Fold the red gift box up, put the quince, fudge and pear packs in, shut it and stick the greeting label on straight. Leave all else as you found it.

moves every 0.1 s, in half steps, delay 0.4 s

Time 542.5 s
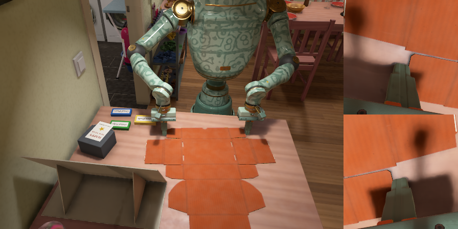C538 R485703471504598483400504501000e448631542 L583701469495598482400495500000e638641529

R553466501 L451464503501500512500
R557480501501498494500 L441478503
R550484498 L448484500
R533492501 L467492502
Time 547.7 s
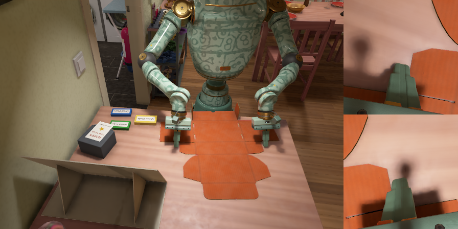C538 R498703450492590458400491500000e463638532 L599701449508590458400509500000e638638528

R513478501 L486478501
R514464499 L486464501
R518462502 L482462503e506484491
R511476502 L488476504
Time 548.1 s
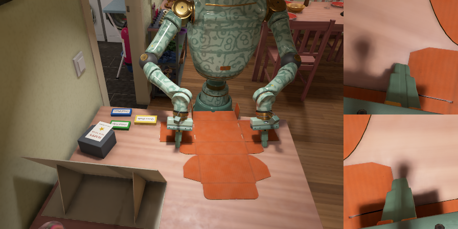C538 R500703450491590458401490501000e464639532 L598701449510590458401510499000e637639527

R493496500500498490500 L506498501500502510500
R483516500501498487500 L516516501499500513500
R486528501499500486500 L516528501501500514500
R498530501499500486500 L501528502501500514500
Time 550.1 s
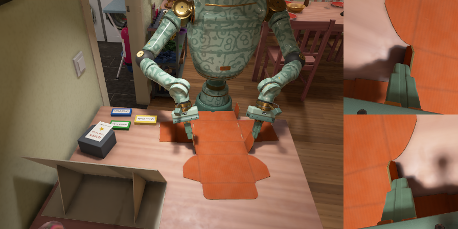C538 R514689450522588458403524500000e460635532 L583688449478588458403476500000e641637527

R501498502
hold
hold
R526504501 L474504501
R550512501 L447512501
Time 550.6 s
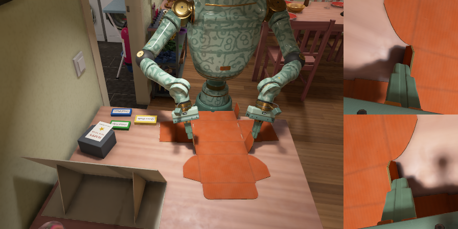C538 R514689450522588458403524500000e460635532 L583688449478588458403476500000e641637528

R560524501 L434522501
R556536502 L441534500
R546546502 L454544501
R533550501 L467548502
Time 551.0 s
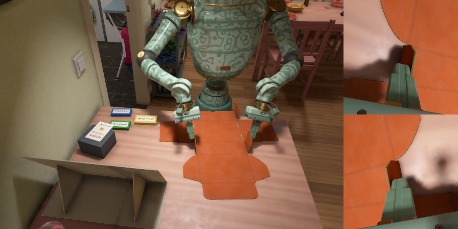C538 R519690450522588458403524500000e463636531 L578689449478588458403476500000e637637527

R517538503 L484536502
R507520503 L494520502
R501508502 L501508502
R501506502 L499504506500502500500
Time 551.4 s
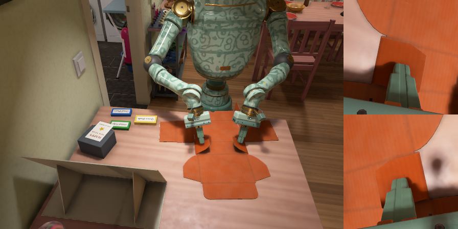C538 R529699450522588458403524500000e471641529 L568698449478588458403476500000e626639527

R500498503504500502500 L490478524496514495500e527502500
R498488504504500505500 L479454547492526489540e544500500
R495478504504500505500 L481448556489532485540e542498500
R494474505504500505500 L484464556490534483540
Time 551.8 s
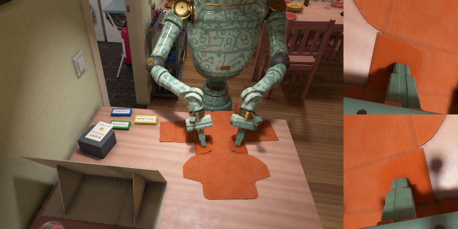C538 R529701450522588457403524500000e472642529 L567699449478588457403476501000e625639527

R494474505504500505500 L487482554492534481519
R496476505504498505500 L489496553493534480500
R497474502504498505500 L490500551492534479500
R498474504504500505500 L489498550490532480500
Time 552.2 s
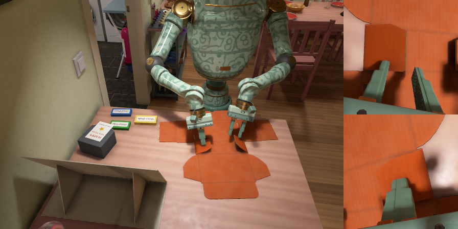C538 R528697451519590460402520500000e471641528 L564691459478587456403486522043e633639528

R496474505504500505500 L489500550492532481500
R496474505504500505500 L490500551493532480500
R495476504504500505500 L491500549492532479500
R495476504504500505500 L489498550490532480500
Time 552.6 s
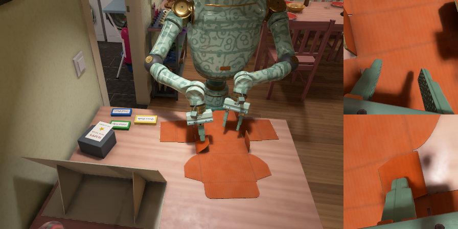C538 R528692452516591462401517500000e471638527 L561690469480587455411502545053e635640528

R494478502502500506500 L489500550490532480500
R494480499504500505500 L489500550493532480500e499492496
R492484496504500505500 L489500550493532480500
R493486493505500506540 L489498550493532480500
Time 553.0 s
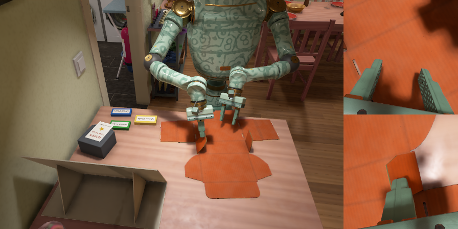C538 R527687452512593464401513500000e470636525 L559690479482587454425518563053e637641529

R491492491505498506540 L489498550490532480500
R491492487505498506528 L489498550490532480500
R487498485505500506500 L489502550493532480500
R487500482505500506500 L489504550493532480500
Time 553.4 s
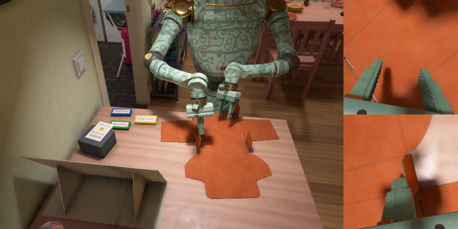C538 R525684452509594467400509500018e471633523 L557691490484587453445532577053e636640528

R487500482505500506500 L493510552490532480500
R489500481505500506500 L495516558490532480500
R488502479505500506500 L497524564493532480500
R487500482505500506500 L499528560494530482500e488508504
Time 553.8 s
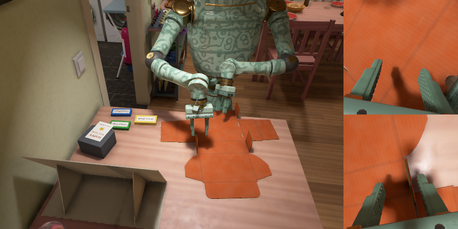C538 R523683448504595470400505500046e474632520 L554691500485586451470543585053e634640528

R492500489 L501520539495520489500
L501508514
hold
R501498502500500500500
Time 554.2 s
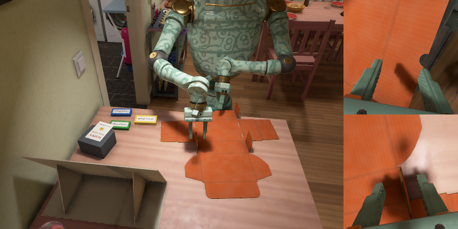C538 R520684444500596474400500500046e478630517 L554696512486585450496550586053e632642529

R500502503 L502504499
R502522503 L503528488500498500500
R505542504500498500500 L504550475500496500500
R508552504 L503542470
R507550503500498500460 L501522474
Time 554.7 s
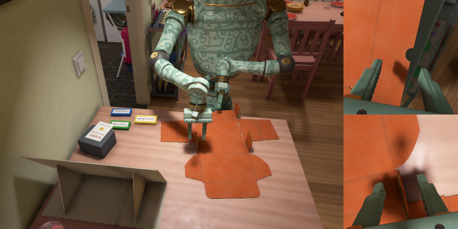C538 R520684443500597474400499500046e478630517 L554697514486585449500552586053e632642529

R504534502500498500460 L500508483
R501516502500500500471 L500504490
R501504502 L501504494
L500504497502500499500
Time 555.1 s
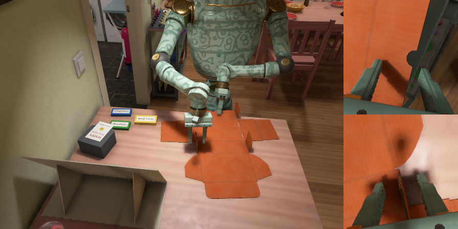C538 R521692444500597474400499499044e481633518 L554704509487585449498552586053e632643530

hold
hold
R500506503 L502498499514500499500
R500508503 L501492502527500500500
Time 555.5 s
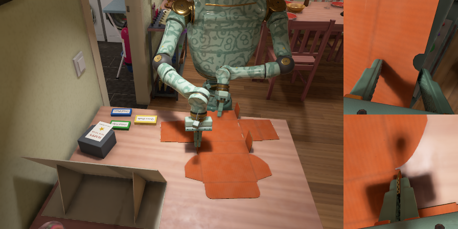C538 R521695444500597474400499499002e482634518 L554705507487585448498552585053e631643530

L501486502537500500500
L500482503538500502500e504468478
L500476503533500501500
L500472503527500500487
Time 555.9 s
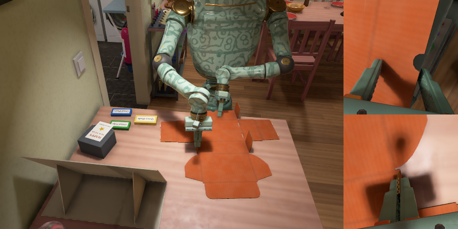C538 R521695444500597474400499498002e482634518 L554705507487588454499547588053e632641529

L500470497523500501500
L501468492520500500476
R502508503 L500468480516500501500
L499470468512498499489
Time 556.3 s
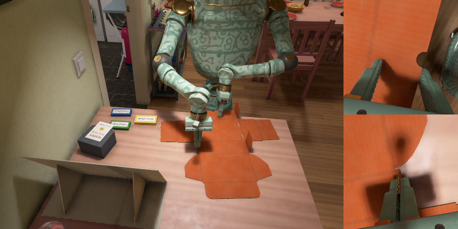C538 R521695444500597474400499498002e482634518 L554701508487596476499524597053e632635525

L498472460507498500500
L498476450506498501488
L497484445504498502500
L502494452503498500494
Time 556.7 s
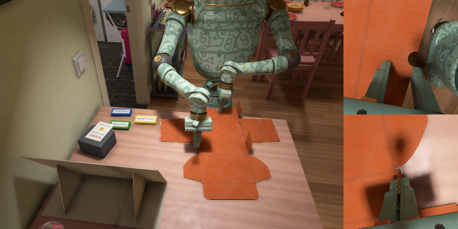C538 R520695443498596472400498501002e482634518 L555695508486599493499507600022e632630522

L504502465500498500493
L505512479499496498495
L505522489506496498500
L504528495512498499500
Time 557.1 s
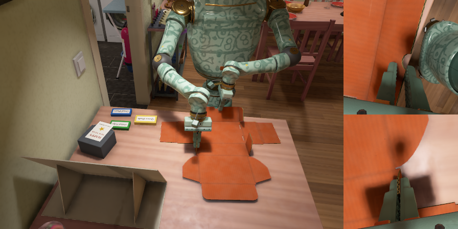C538 R520695442498596472400498501002e482634518 L554689501486599500500500600011e630627520

L504528499
L504528502506498498500
hold
hold
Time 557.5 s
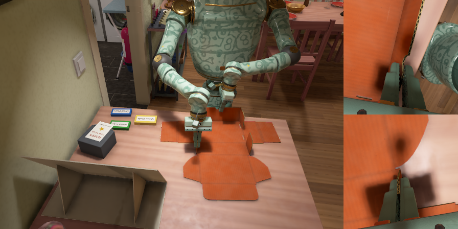C538 R521695443499596473400499501002e482634518 L554688497485599502499498600006e629626520

R504510505 L504524499504500499500
R501510502502498499500 L505520494506502498500
R500510500502502499500 L503516490505502496500
R499510498 L503514490503504498490
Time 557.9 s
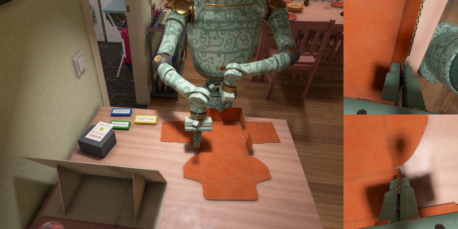C538 R521695443499596473400499501002e482634518 L554688496485599503499497600006e629626520

L504512495
R499508498
R499508498497500500500
hold
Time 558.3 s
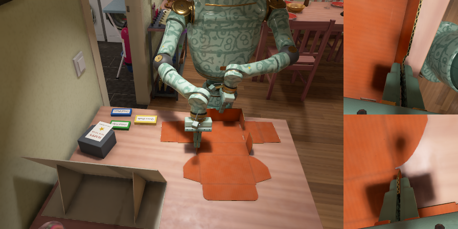C538 R521695443499597475400499502002e483634518 L554688494486599504501496600003e628626520

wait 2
R499500506496500501500
R499492516493500500500
R501482529490500500500e457500519
R504474539487498499500
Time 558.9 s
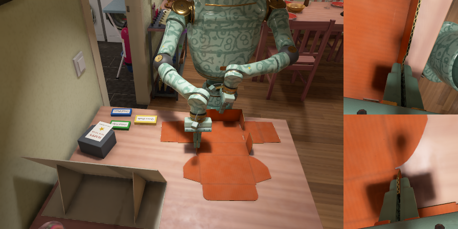C538 R520695443499597475400500502002e483634518 L554688493486599504501497600002e628626520

R507474551487496499500
R510480559489496498500
R510488562486496498500
R511496563484494499500
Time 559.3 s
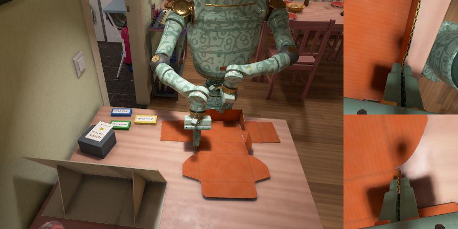C538 R520693446498595468400499504002e475634521 L554688494486599505503495600002e628626520

R512504561484492499500
R511514556486492501500
R510524552481494501500
R510530545477494502500
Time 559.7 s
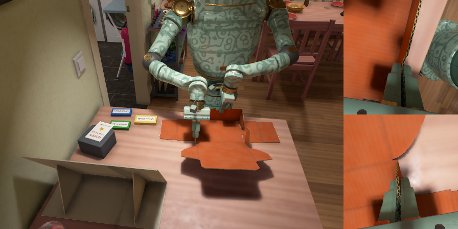C538 R519690455496588453400499505003e465637529 L554688495486599506504494600002e628626520

R508534539474494501500
R508538531474494501500
R509538523477494502500
R508536514481494501500
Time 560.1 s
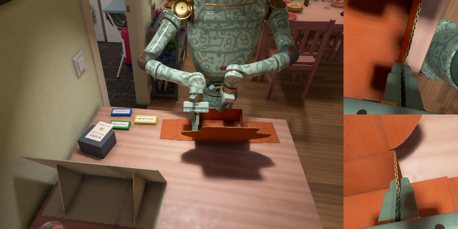C538 R520690464496578437400500505003e460641538 L554688495486599506504495600002e628626520

R507530507491494501500
R505526504500494500500
hold
R507526503
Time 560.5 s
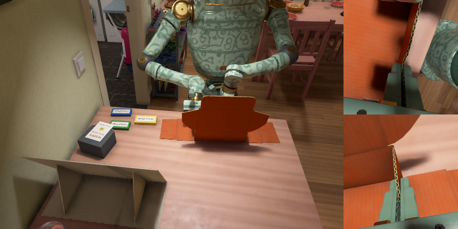C538 R520693469496560420400500505002e459647546 L554688495486599505504495600002e628626520

hold
R506528505504494499500 L500508497
R506530505507494500500e499496496 L500502500500500500521
R507532507510494500500e500496493
R506534508512494499500 L503496500
L511466502494498499500
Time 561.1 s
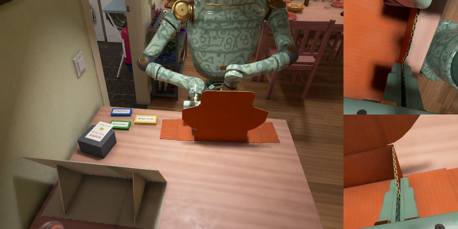C538 R520693469496558419400500505002e459647546 L554688495486599505504495600002e628626520

L520438503490496497477
L532450497493486497500
L541482485497472500500
L545502477499464498500
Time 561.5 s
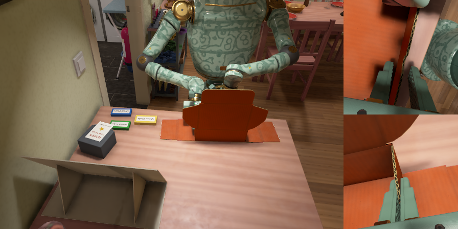C538 R520694470497562421400500503002e458646545 L555685495486599504503497600023e630625519

L545504477500462497500
L544504478500462497500
L545504477500462500500
L544504478500462500500
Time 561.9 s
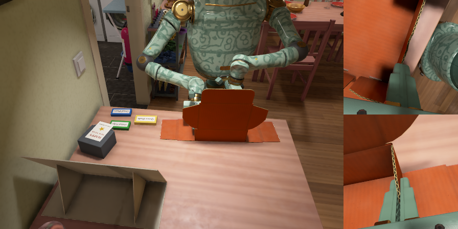C538 R520694470497562422400500503002e458646545 L563679493487599497487501599000e638620518

L546504479499462498500
L546504479499464498500
L545504477499464498500
L544504478499462498500
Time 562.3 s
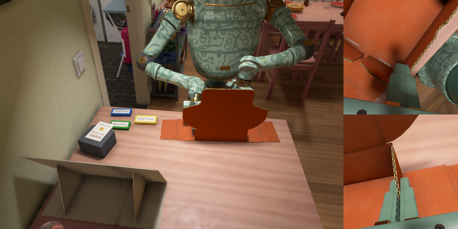C538 R520694470497562422400500503002e458646545 L572679489488599493460501592000e645619519

L544504478499462498500
L546504479499462498500
L546504479502462499500
L545504480502464499500
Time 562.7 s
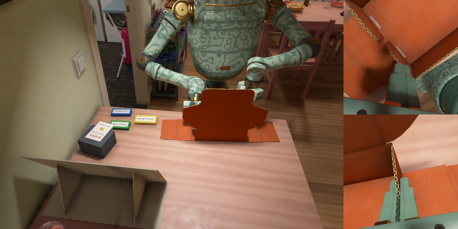C538 R520694470497562422400500503002e458646545 L581680485492599489437503577000e651617521

L545504477499464498500
L544504478499464498500
L546502479499462498500
L545502480499462498500
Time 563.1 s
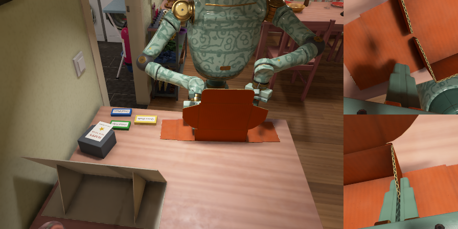C538 R520694470497562422400500503002e458646545 L591680482495599488418503557000e656616522

L546504479499462498500
L546508479500464497500
L548512481503468498500
L554528483508476497500
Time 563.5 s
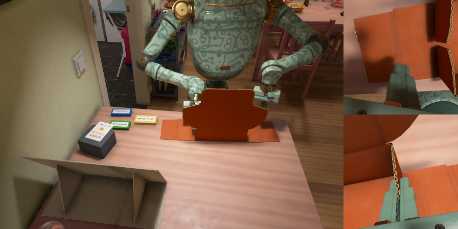C538 R520694470497562422400500503002e458646545 L601681478500599486406504533000e660615524

L561546488514488495500
L566564492521498492500
L566570492524504492500
L544550496516506496500
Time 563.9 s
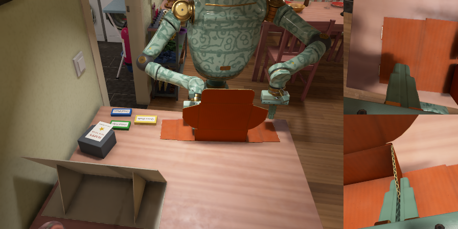C538 R520694470497562422400500503002e458646545 L611684474504599488401505511000e663615525

hold
hold
hold
hold
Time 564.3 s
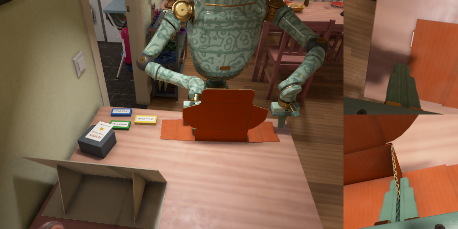C538 R520694470497562422400500503002e458646545 L624696473508600503401508512000e661620526

hold
L499502496
L498502494
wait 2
L500502497
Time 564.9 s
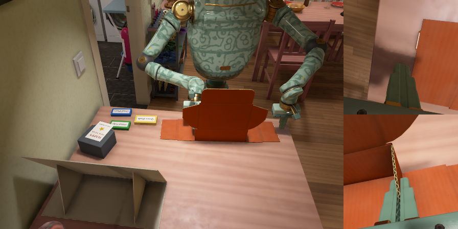C538 R520694470497562422400500503002e458646545 L624696473509600502401508513000e661620526

hold
L498512497502498499500
L496530495
L495538496500498500500
L496532498
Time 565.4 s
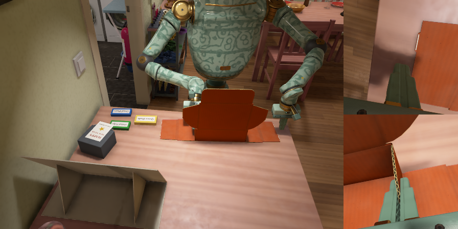C538 R520694470498562422400500503002e458646545 L624696473509600502401508513000e660620526

L489518498
L482510498
R505528504 L476510500
L476508500
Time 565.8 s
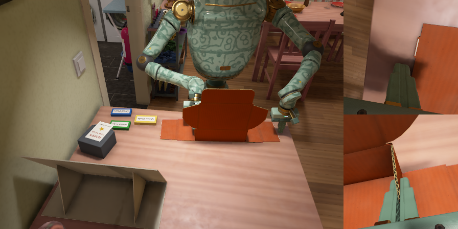C538 R520694470498562422400500503002e458646545 L623702472509600503401509512000e657623526

L480500500495502504500
L483486500481502504500
L480476500475502506500
L478474501476500508500
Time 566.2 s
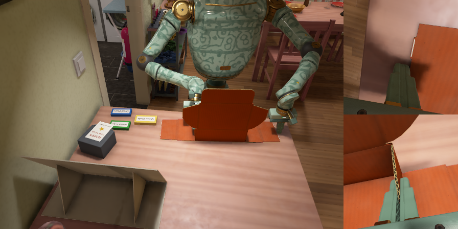C538 R520694470498562422400500503002e458645545 L621702472510599502401510511000e656623525

R505528504503498500500 L476478500480500510500
L474480501481500508500
L470478502483498514500
L460470502486496525500
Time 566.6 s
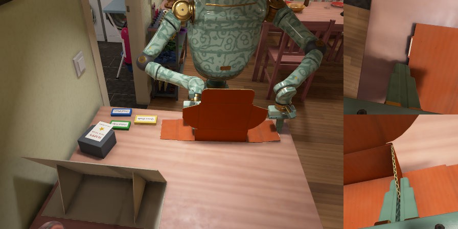C538 R520694470498562422400500503002e458645545 L621698472510599487401511509000e663622528

L451466503491496536500
L445466503498498538500
L441478503502502540500
L435494502504502539500
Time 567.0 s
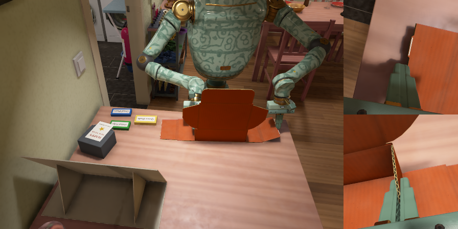C538 R520694470497562422400500503002e458645545 L618693472503597474400505505000e669621531

L448508500501500536500
L465530496499500533500
L474520491496500522500
L466478487494498512500
